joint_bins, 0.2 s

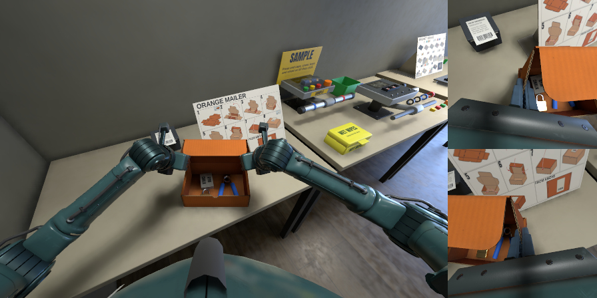R joints 41 35 -56 112 22 -79 47, 525 -128 163, 65 8 -76, 19 -98 6, 2. L joints 35 28 -45 107 23 -77 30, 542 114 162, 62 -16 -77, -31 -95 -5, 2. Torso joints 456. Base. Head -4 43. Camera 112 -6 610, 73 -5 -68, -7 -100 0

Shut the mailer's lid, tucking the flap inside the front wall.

127 109 125 125 105 101 167 7 126 112 123 129 98 106 169 7 129 128 128 128 128 128
